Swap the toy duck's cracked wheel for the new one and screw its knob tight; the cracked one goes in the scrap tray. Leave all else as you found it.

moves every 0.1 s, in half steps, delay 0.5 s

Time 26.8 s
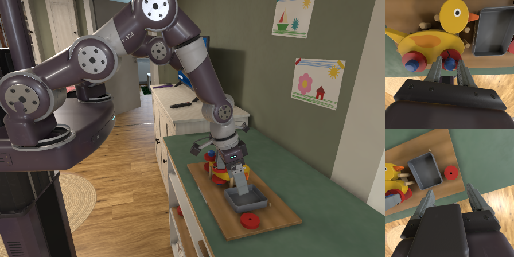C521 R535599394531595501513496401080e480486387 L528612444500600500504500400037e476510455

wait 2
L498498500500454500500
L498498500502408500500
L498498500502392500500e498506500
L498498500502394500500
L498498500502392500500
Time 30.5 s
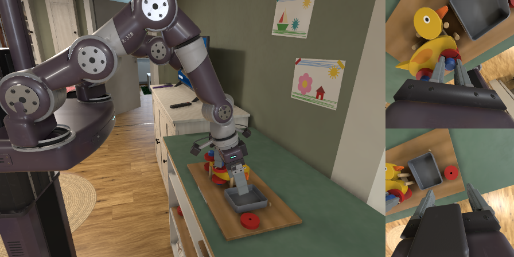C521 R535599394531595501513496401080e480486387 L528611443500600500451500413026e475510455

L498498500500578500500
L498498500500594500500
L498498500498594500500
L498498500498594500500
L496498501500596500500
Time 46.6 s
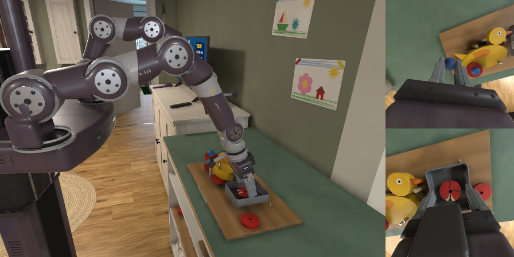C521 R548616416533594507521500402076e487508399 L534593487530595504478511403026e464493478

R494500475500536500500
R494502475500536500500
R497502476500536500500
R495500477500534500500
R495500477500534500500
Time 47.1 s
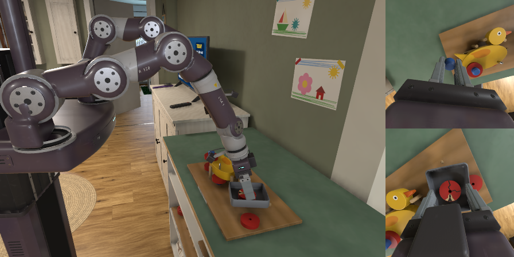C521 R548616409533594496487500401076e487508399 L534593487530595504478511403026e464493478

R495500477500536500500
R494500475500534500500
R494500475500534500500
R495500477498534500500
R493502479498534500500
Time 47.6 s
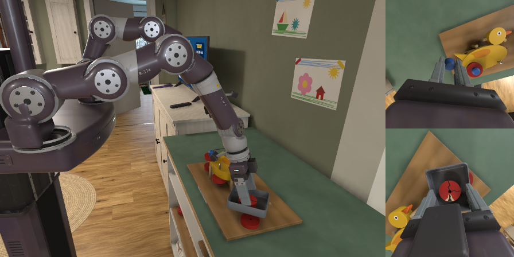C521 R547617403529595486455500411076e487509399 L534593487530595504478511403026e464493478

R493502479500534498500
R493500479500530498500
R494498483500524500500
R495498489500516500500
hold
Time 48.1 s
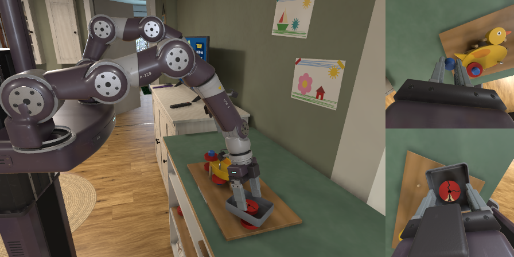C521 R546618396521595476425500434076e488512397 L534593487530595504478511403026e464493478

R498498498500502500500
hold
hold
hold
hold
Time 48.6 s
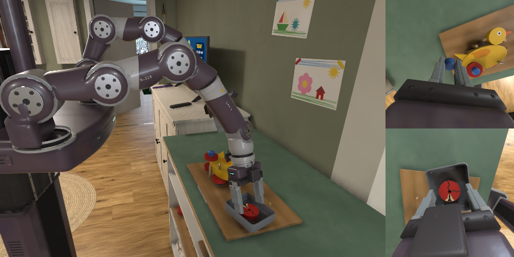C521 R545618393517595473416500446076e489513396 L534593487530595504478511403026e464493478

hold
R500498502500492500500
R501498506500484500500
R500498510500476500500
R501496514500468500500
R504496516500464500500
R504498518502464500500
R502498516502464500500
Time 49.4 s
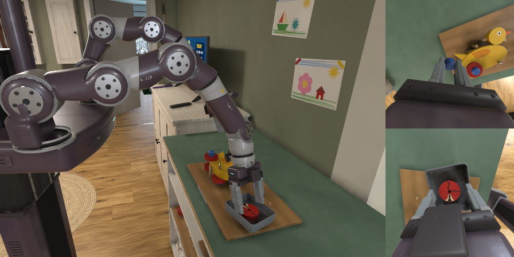C521 R546619393518595474419500442076e489513397 L534593487530595504478511403026e464493478

R502498516500462500500
R502496518500462500500
R502496518502464500500
R502498516502464500500
R502498516500462500500
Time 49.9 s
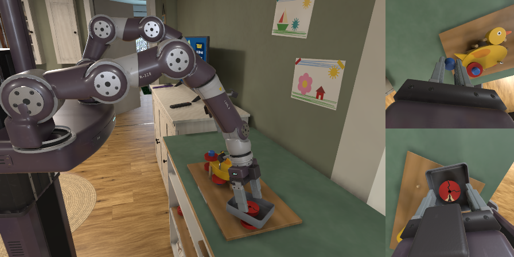C521 R547619398526595481442500418076e488511397 L534593487530595504478511403026e464493478

R502498516500462500500
R502496518500464500500
R500496518502464500500
R500498518502462500500
R500498516500462500500
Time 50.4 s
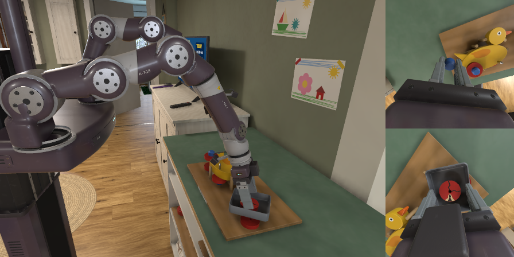C521 R548619402531595491472500404076e488510396 L534593487530595504478511403026e464493478

R500498518500464500500
R499498521502466500500
R493500524502472500500
R491504531500480500500
R488510536500486500500
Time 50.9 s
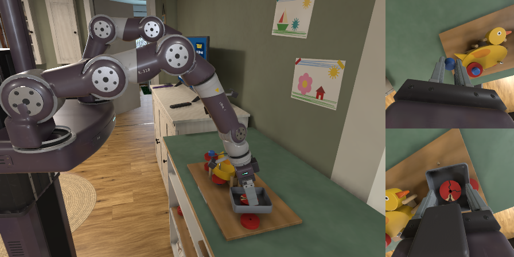C521 R549618408532595502507500400076e489510395 L534593487530595504478511403026e464493478

R489516525
R493520514500498500500
R495522503
R496520499
R498510498
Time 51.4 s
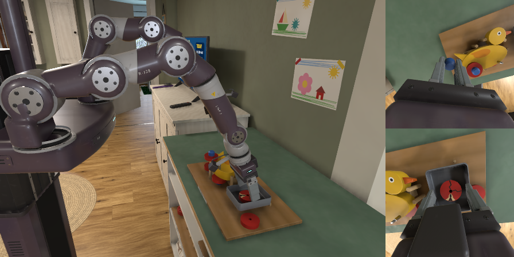C521 R548620416530595511533500406076e488511398 L534593487530595504478511403026e464493478

R498502498
hold
R498500498500500500490
R498500498500500500490
R498500498500500500490
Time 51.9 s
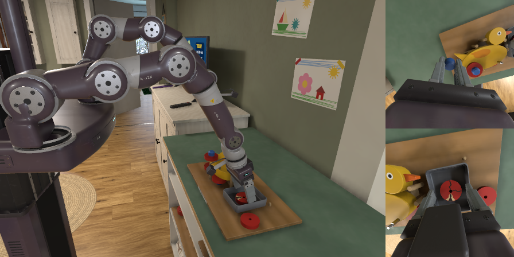C521 R547625418530595511534500406076e489516399 L534593487530595504478511403026e464493478

hold
hold
hold
R500478498
R500458498500498500500
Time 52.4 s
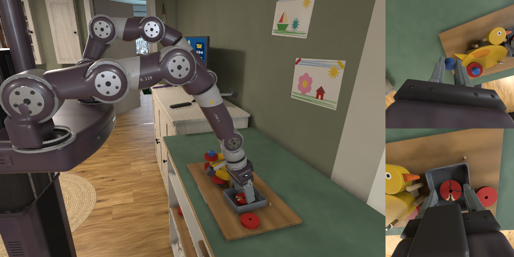C521 R547626418530595511534500406064e489516399 L534593487530595504478511403026e464493478

R498448492500490500500
R496450484500482500500
R499470476500474500500
R500494471500466502500
R499504469502464502500
R499504467502464500516
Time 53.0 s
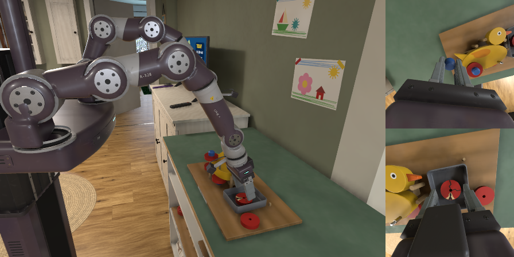C521 R547620417530595511536500407064e488510398 L534593487530595504478511403026e464493478

R497504468500464500500
R495504468500464500500
R495504468502464500500
R494504466502464500500
R496504466500464498500
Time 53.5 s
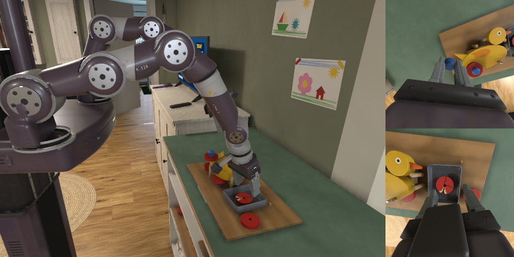C521 R547616410525595520560500420064e489508390 L534593487530595504478511403026e464493478

R497502468500464498500
R495504468500466500500
R495504470500470500500
R497502478500476500500
R496500484500484500500
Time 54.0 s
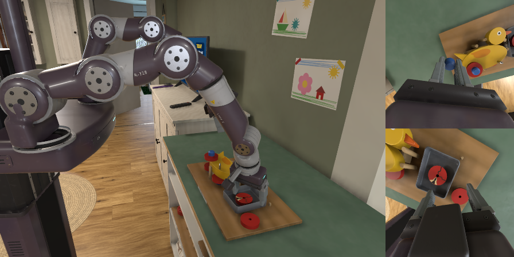C521 R547617401517595528584500446080e491511381 L534593487530595504478511403026e464493478

hold
R498498498500498500500
hold
hold
hold
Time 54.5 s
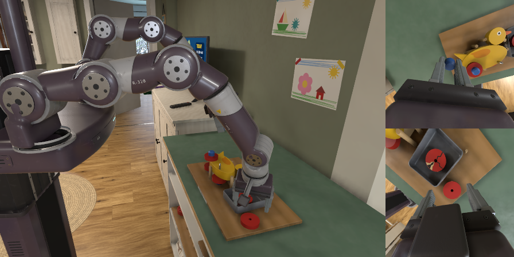C521 R546618394509595531596500471080e492515376 L534593487530595504478511403026e464493478

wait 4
R498498502
hold
hold
hold
R498516498500500500495
R498534498
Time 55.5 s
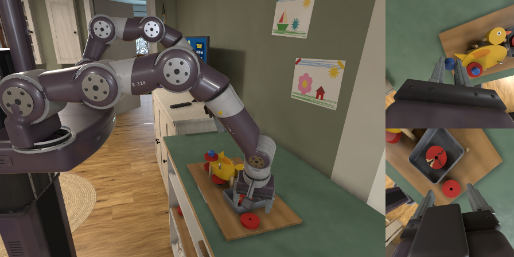C521 R546618394508595531596500473080e492515375 L534593487530595504478511403026e464493478

R498540498
R498540498
R498534498
R498526500
R498516500
hold
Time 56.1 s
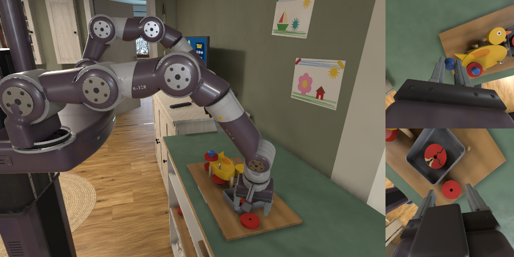C521 R546625393508595531596501473075e493521375 L534593487530595504478511403026e464493478

hold
R498496500500500498460
R496498501500500498460
R496498501500500500460
hold
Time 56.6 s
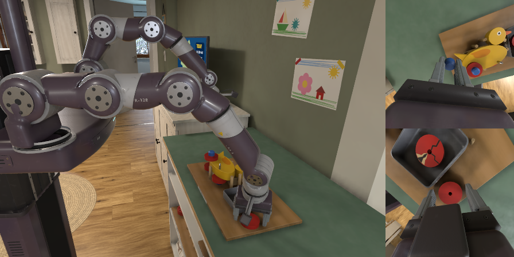C521 R546631393508595531596501473075e494527375 L534593487530595504478511403026e464493478

hold
R498498498500500500460
R496498499500500500490
R496498499500500500490
R498498500500502500490
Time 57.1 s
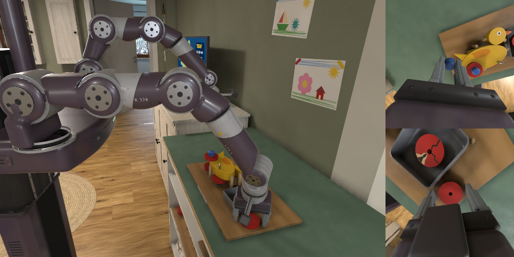C521 R546631394509595531596500473057e494526376 L534593487530595504478511403026e464493478

hold
hold
hold
hold
R498480500
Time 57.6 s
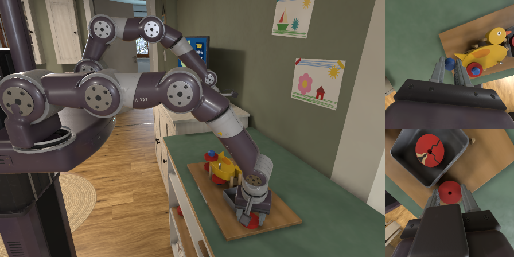C521 R546631393509595531596500473053e494526375 L534593487530595504478511403026e464493478

R498460500
R498434500
R496416501
R495404507500502500500
R493402516500506502500
R485412534500514502500
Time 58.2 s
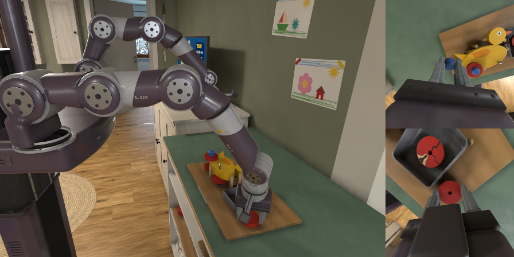C521 R546625393509595531596500472053e493522376 L534593487530595504478511403026e464493478

R480430554500522502500
R475456571500528502500
R471478579498532500500
R469488581498534500500
R469490581500534500500
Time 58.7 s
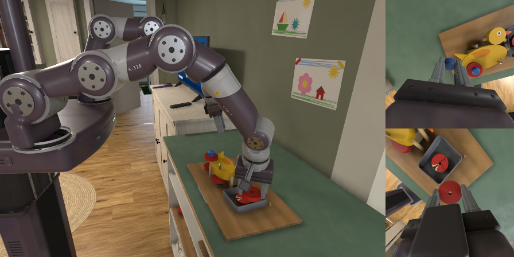C521 R544601399512595530593500464053e488501378 L534593487530595504478511403026e464493478

R469490581500534500500
R469490581500534500500
R469490579500534500500
R470492577502534500500
R474494567502530500500
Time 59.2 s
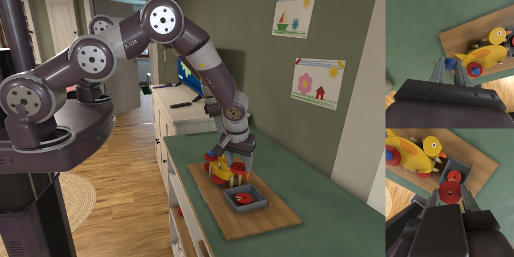C521 R538597419520595525580500440053e481491393 L534593487530595504478511403026e464493478

R478498554500524500500
R485510532500516500500
R492522512
R497516503
hold
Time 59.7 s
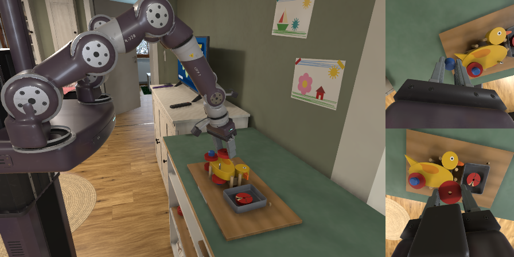C521 R530595440527595518557500418053e474488408 L534593487530595504478511403026e464493478

hold
hold
hold
hold
hold
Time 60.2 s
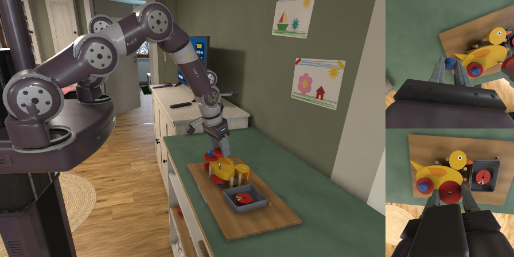C521 R528598445528595516552500414053e474491412 L534593487530595504478511403026e464493478

hold
hold
R499498496
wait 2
R498498498500502500500
hold
R498500498
R497516497
R495534497
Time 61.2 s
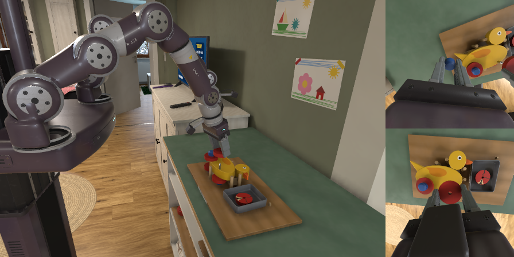C521 R529598445528595516552500414053e474491412 L534593487530595504478511403026e464493478

R495536497
R497528497
R497522497
R498520498
R498518498
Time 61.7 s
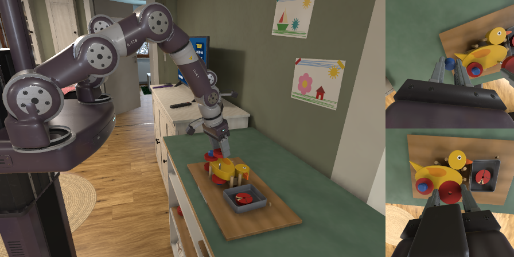C521 R528602444528595516551500414053e475494413 L534593487530595504478511403026e464493478

R498518498
R498510498
hold
hold
R498504498
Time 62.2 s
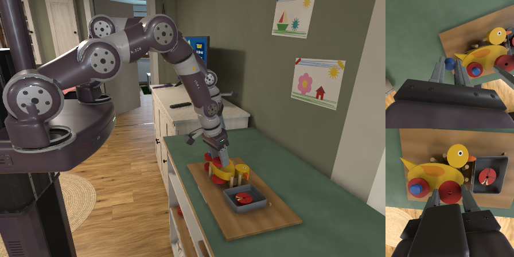C521 R528609444528595516551500414053e477499414 L534593487530595504478511403026e464493478

R498510498
R498512498
R498510498500500500519
R498506498
hold
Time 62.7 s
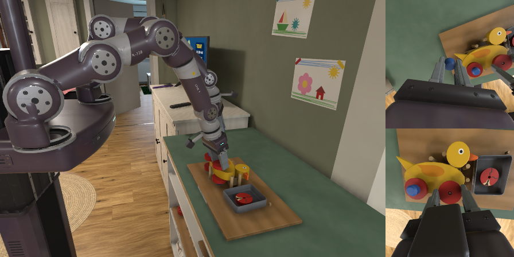C521 R528611444528595516551500414053e477501414 L534593487530595504478511403026e464493478

hold
hold
hold
R500480498
R499458496
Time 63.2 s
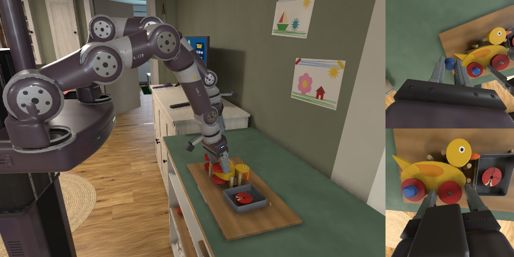C521 R528614444528595516551500414072e478503415 L534593487530595504478511403026e464493478

R497438488500502500500
R500426475500504500500 L497498495500502500500
R505446443500512502500 L495500477499504504500
R509476414498518502500 L492504455500506508500
R512492399498522502500 L490510428499510513500
R512498393498522502500 L487512409498514517500
R510500393498524502500 L485512399499516521500
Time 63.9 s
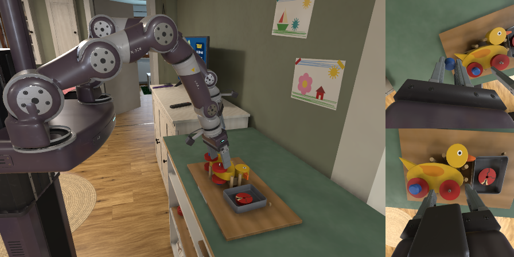C521 R528604443528595516550500413072e475493411 L534593487530595504478511403026e464493477

R511498395498524502500 L484514395499518523500
R510498399498524502500 L483514397499518521500
R508498408498522502500 L484512405498516519500
R504498429498516502500 L487508427499512515500
R503498452498512500500 L491506453500508510500
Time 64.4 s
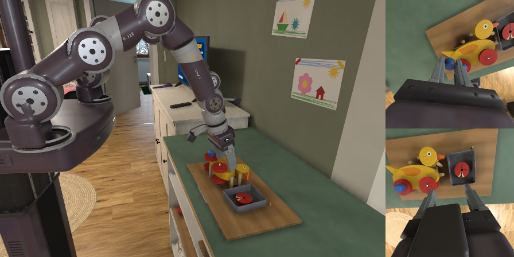C521 R532599416529595510532500405072e477487398 L532596467517599501466506406026e467496468

R500498475 L495502477
hold
R498498500
hold
hold
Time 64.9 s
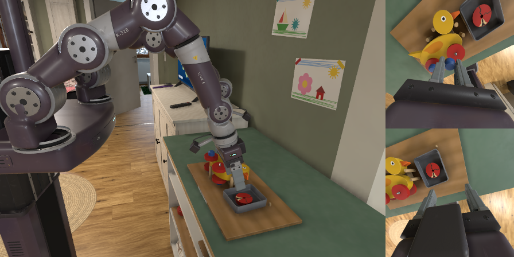C521 R534599396528596505516501401072e479486386 L529599445501600500454501411026e472502456

hold
hold
hold
hold
hold
